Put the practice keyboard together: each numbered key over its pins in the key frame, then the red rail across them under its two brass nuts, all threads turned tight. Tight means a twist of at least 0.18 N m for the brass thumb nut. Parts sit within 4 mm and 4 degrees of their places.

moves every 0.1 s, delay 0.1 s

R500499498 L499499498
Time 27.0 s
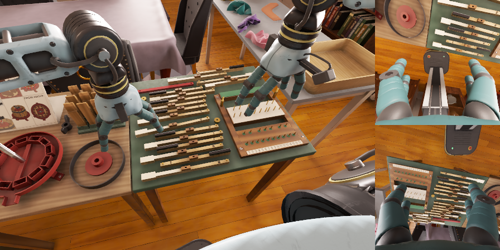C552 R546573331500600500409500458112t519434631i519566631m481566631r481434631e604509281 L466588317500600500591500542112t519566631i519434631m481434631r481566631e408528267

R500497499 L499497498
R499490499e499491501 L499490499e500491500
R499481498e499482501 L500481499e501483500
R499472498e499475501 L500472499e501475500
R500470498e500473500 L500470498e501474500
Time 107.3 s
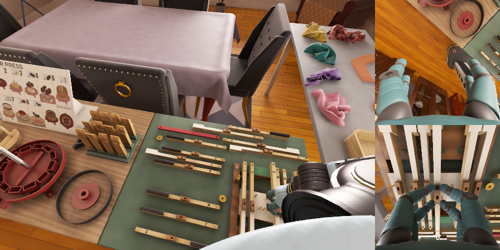C552 R573656292501600499402501520006t519489630i519511631m481511631r481488631e619542278 L378588257500600500591500542112t519566631i519434631m481434631r481566631e383552183

R500505499
hold
hold
hold
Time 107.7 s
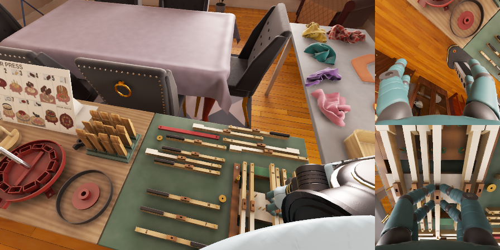C552 R573658292501600500402501520006t519489630i519511631m481511631r481488631e618543279 L378588257500600500591500542112t519566631i519434631m481434631r481566631e383552183

hold
R500503500
R500507499501500501500
R500511499
R500512499
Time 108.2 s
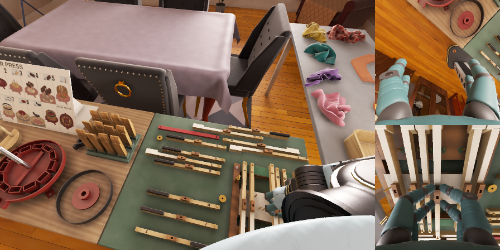C552 R573661291500600500402500520006t519489630i519511631m481511631r481488631e618545281 L378588257500600500591500542112t519566631i519434631m481434631r481566631e383552183

R501512499
R500511499
R501509499
hold
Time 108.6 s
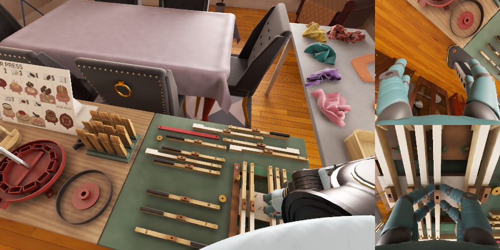C552 R573664291500600500402500520006t519489630i519511631m481511631r481488631e617547284 L378588257500600500591500542112t519566631i519434631m481434631r481566631e383552183

hold
R501501499
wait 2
Rt500503499i500493497m500493497r500507497
Rt500501500i500498499m500498499r500502499
Rt500499500i500501500m500501500r500499500
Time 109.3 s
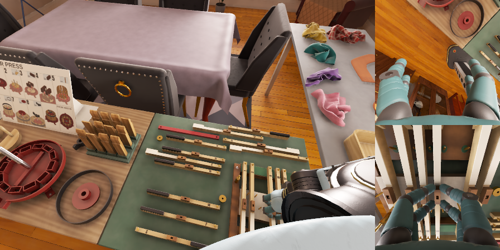C552 R573664291500600500402500520007t519489630i519512631m481512631r481488630e617548284 L378588257500600500591500542112t519566631i519434631m481434631r481566631e383552183

Rt500497500i500503500m500503500r500497500
Rt500496500i500503500m500503500r500496500
hold
hold
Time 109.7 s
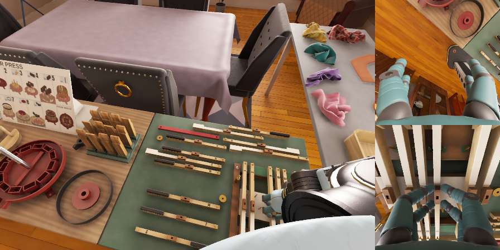C552 R573664291500600500402500520011t519487630i519515631m481515631r481487630e618548284 L378588257500600500591500542112t519566631i519434631m481434631r481566631e384552183

Rt500496501r500496501
hold
R502497499t500496501r500496501
R502492499t500496501r500495501
R501485500t500496501
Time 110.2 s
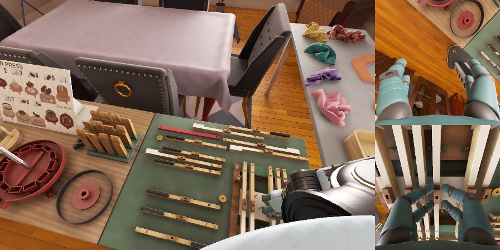C552 R573664291500600500402500520013t519485630i519515631m481515631r481485630e618547283 L378588257500600500591500542112t519566631i519434631m481434631r481566631e383552183

R498479502500501500500t500497501r500496501e504488483
R485478510500505500500t500499500i500501500m500501500r500500501
R469480521500510500500t500501500
R453487532500518500500
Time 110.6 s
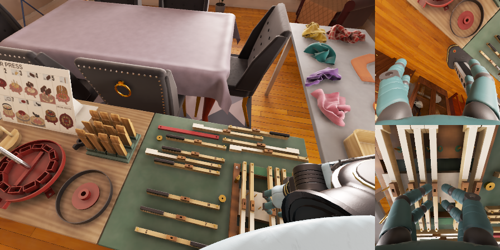C551 R566656296500600500404500527016t519483631i519516631m481516631r481483631e618545281 L378587257500600500591500542112t519566631i519434631m481434631r481566631e383552183

R444493539500525500500i500501500r500501500
R440497541500531500500
R441499541500535500500
R442499539501537501500
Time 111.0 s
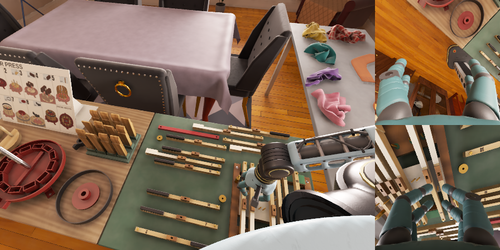C552 R546655309501600499420501560016t519484631i519516631m481516631r481483631e611556298 L378588257500600500591500542112t519566631i519434631m481434631r481566631e383552183

R444499537501539501500e460522547
R445499536501539501500e458517543
R446499537501540500500e455517539
R446499537501539500500e455517533
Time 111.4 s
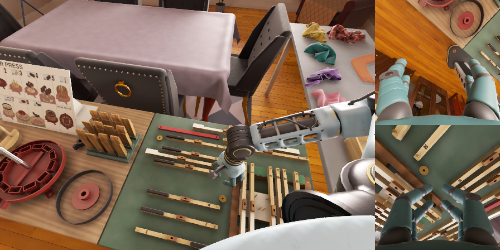C552 R527655322501600500456501590016t519484631i519516631m481516631r481483631e596564313 L378588256500600500591500542112t519566631i519434631m481434631r481566631e383552183

R445499538501539501500e452517529
R444500538501538501500
R443502539501536501500
R446507536501531501500
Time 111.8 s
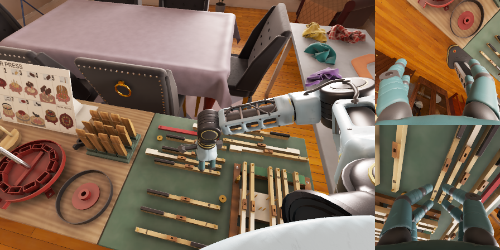C552 R507655336501600499499501600016t519484631i519516631m481516631r481483631e579570323 L378588256500600500591500542112t519566631i519434631m481434631r481566631e384552182

R452513532501526501500
R465521524501519501500
R477526516501513501500
R490525509
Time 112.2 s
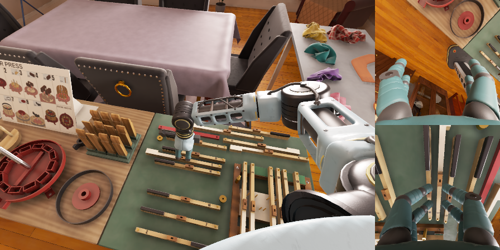C552 R495662343500600499521501598016t519484631i519516631m481516631r481483631e564576325 L378588256500600500591500542112t519566631i519434631m481434631r481566631e384552182

R497519504
R501511501
R502505500
hold
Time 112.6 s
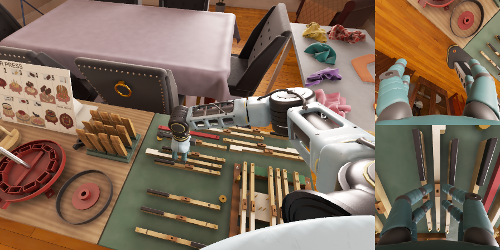C552 R494666344500600500522500598016t519484631i519516631m481516631r481483631e561578324 L378588256500600500591500542112t519566631i519434631m481434631r481566631e384552182

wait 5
R502499500
hold
hold
hold
hold
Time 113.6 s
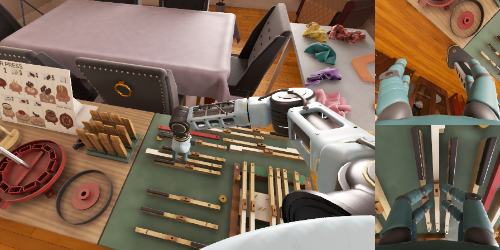C552 R495666345500600500522500598016t519484631i519516631m481516631r481483631e561578324 L378588256500600500591500542112t519566631i519434631m481434631r481566631e384552182

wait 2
R500506498
R499511497
R500515497e491504499
R500513498t499504500i500495500m500495500r500505500e492503499
R501509499
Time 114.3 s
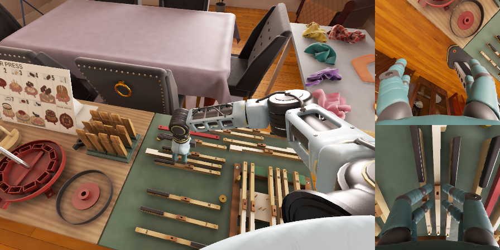C552 R494670344500600500522500598015t519485631i519516631m481516631r481484631e559580324 L378588256500600500591500542112t519566631i519434631m481434631r481566631e384552182

R501505499500500500500t500504500i500495500m500495500r500505500
Rt500504500i500495500m500494500r500505500
R501501500t500499500i500499500m500499500r500505500
Rt500502499i500495498m500495498r500505498
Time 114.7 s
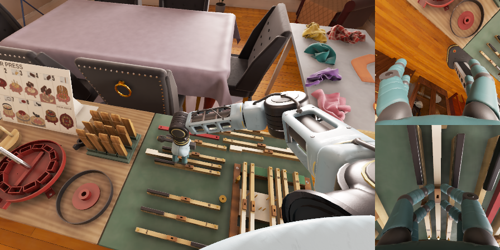C552 R494672344500600500522500598008t519488631i519512632m481512632r481488632e559580324 L378588256500600500591500542112t519566631i519434631m481434631r481566631e384552182

Rt500505497i500490495m500490495r500509495
Rt500506498i500491496r500508496
R501498499t500504498i500494497m500493497r500506497
R501491499t500504499i500494498
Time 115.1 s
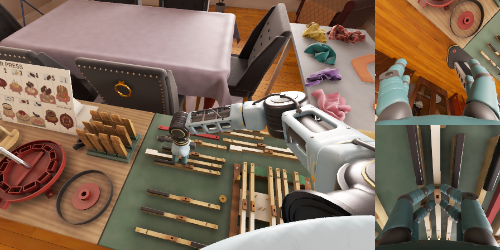C552 R494672344500600500522500598007t519488630i519511631m481511631r481489631e559580324 L378588256500600500591500542112t519566631i519434631m481434631r481566631e384552182

R502481499
R505466498500496500500
R509455494500490500500
R521450485500482500500i500492497m500493497r500508497
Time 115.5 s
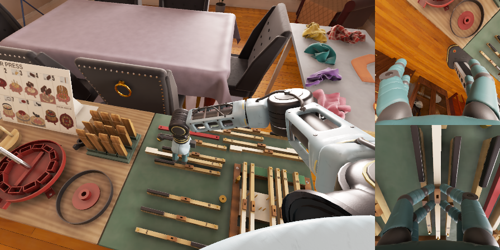C552 R495662343500600500518500598008t519488631i519512631m481511631r481489631e563576325 L378588256500600500591500542112t519566631i519434631m481434631r481566631e384552182

R535453474500475500500t500505498i500491497m500492497
R547467466499469500500t500506498i500490496m500491496r500509496
R554481461499465499500i500491496e552478486
R556493459499462499500
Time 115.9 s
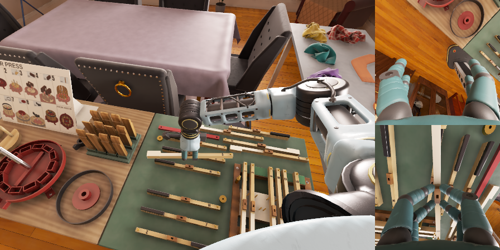C552 R506650335499600501490499600007t519488631i519511631m481511631r481489631e580568323 L378588256500600500591500542112t519566631i519434631m481434631r481566631e384552182

R555498459499461499500
R554500460499460499500
R554501460499460499500
R555501460499460499500
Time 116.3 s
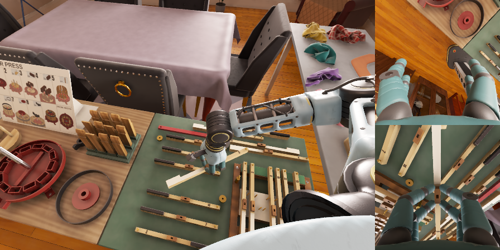C552 R527649321500600501442499581007t519488631i519511631m481511631r481489631e597563313 L378588256500600500591500542112t519566631i519434631m481434631r481566631e384552182

R556500461499461499500
R558500465499462499500
R561500471499463499500
R561503481499468500500
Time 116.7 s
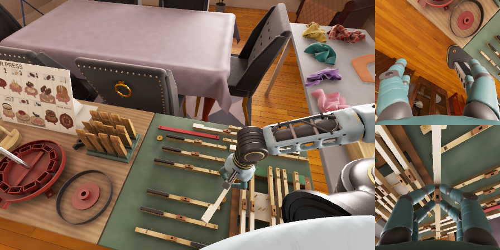C552 R544649310500600501415500552007t519488631i519511631m481511631r481489631e611555297 L378588256500600500591500542112t519566631i519434631m481434631r481566631e383552183

R559505487500474500500
R545508482500482499500
R529510472500489499500
R513511468e504496488
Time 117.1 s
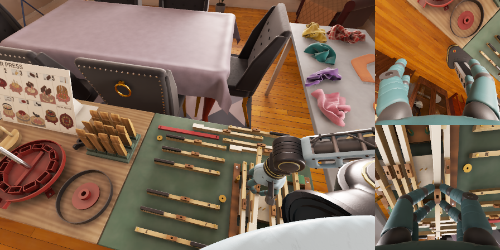C552 R563652303500600500403500524007t519488631i519511631m481511631r481489631e617547283 L378588257500600500591500542112t519566631i519434631m481434631r481566631e383552183

R504510471500498500500t500505498i500492497m500493497r500507497
R500507480t500504499i500494498m500494498r500506498
R498505487
R499503493
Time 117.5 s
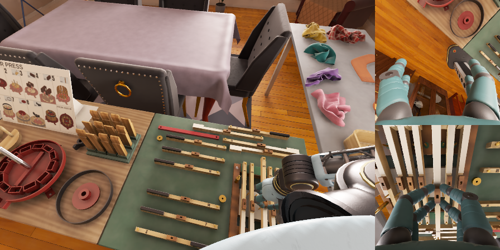C552 R564655295500600501402500522007t519488631i519512631m481511631r481489631e618548282 L378588257500600500591500542112t519566631i519434631m481434631r481566631e383552183

hold
R500500499499500500500
hold
hold
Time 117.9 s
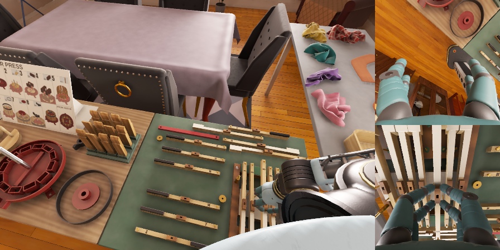C552 R563655294500600500402500522007t519488631i519512631m481511631r481489631e618548282 L378588257500600500591500542112t519566631i519434631m481434631r481566631e383552183

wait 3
R500500499
R499500499
hold
hold
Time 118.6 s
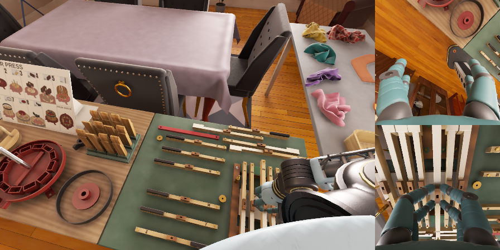C552 R563655294500600500402500522007t519488631i519512631m481511631r481489631e618548283 L378588257500600500591500542112t519566631i519434631m481434631r481566631e383552183

hold
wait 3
R501501500500500499500
R500503501499499499500t499504498i501493497m501494498r501506498
R500505501
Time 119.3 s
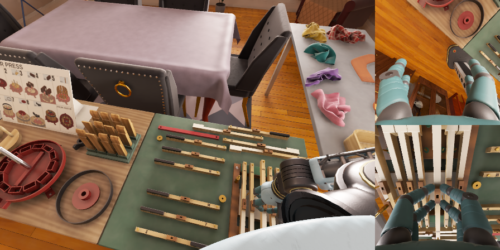C552 R563656294501600499402501522007t519488631i519512631m481511631r481489631e617549284 L378588257500600500591500542112t519566631i519434631m481434631r481566631e383552183

R500506500
R501506499
R501504499
R501502499
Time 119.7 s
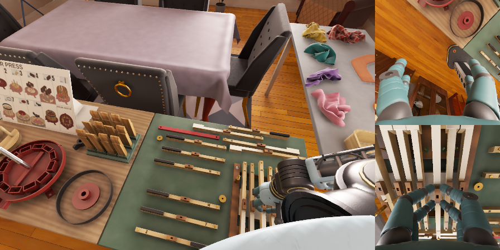C552 R563658294501600499402501521007t518488631i519512631m481512631r481489631e617550285 L378588257500600500591500542112t519566631i519434631m481434631r481566631e383552183

hold
hold
R500502499500501500500
R500504499
R500505498
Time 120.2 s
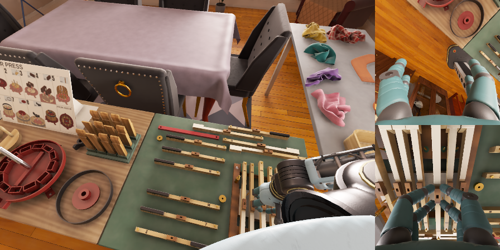C552 R563659294501600499402501522007t518488631i519512631m481512631r481489631e617550286 L378588257500600500591500542112t519566631i519434631m481434631r481566631e383552183

R500506498
R500508498
R500510498
R500511498
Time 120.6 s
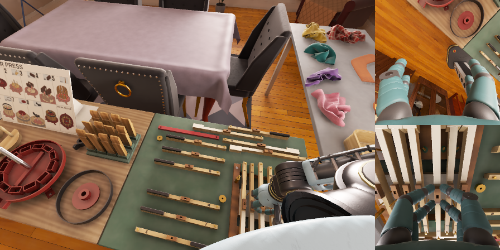C552 R563661294501600499402501522007t518488631i519512631m481512631r481489631e616552289 L378588257500600500591500542112t519566631i519434631m481434631r481566631e383552183

R501511499
R500508500
R501505500
R500502499
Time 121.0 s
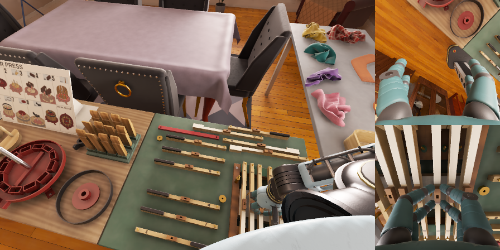C552 R563665294501600499402501522007t518488631i519511631m481511631r481489631e615554291 L378588257500600500591500542112t519566631i519434631m481434631r481566631e383552183

hold
Rt500505498i500492497m500493497r500507497
Rt500506498m500492497r500508497
Ri500491496r500509496
Rt500505498i500493497m500494498r500507498
Rt500502499i500498499m500498499r500502499
Rt500499500i500501500m500501500r500499500
Rt500497500i500503500m500503500r500497500
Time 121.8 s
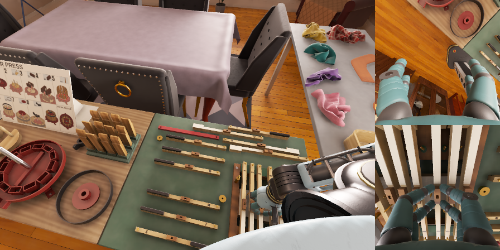C552 R563665294501600499402501522009t518487631i519512631m481512631r481488631e615554291 L378588257500600500591500542112t519566631i519434631m481434631r481566631e383552183

Rt500497500i500504500m500503500r500497500
Rm500503500
Rt500499500
Ri500504501m500504501
Ri500504501
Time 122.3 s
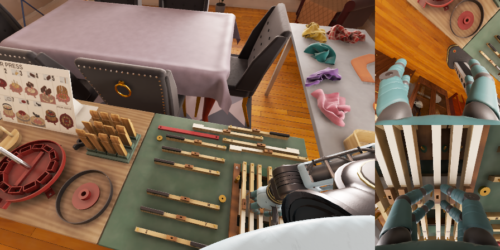C552 R563665294501600499402501522012t518484631i519513630m481513630r481485631e614554291 L378588257500600500591500542112t519566631i519434631m481434631r481566631e383552183

R500496500i500505501m500504501
R499491500m500504501
R499484500i500505502m500504501
R499480503500501500500m500502500
R497479516500505500500i500501500r500499500
